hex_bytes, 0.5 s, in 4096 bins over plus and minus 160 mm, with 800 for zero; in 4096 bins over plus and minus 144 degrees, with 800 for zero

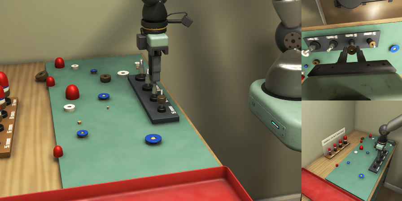R 7 472 1220, 0 100 0, 24 0 -97, 27. Camera 1435, 0 41 91, 100 1 0

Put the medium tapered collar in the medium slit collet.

80280389E800800800FF6
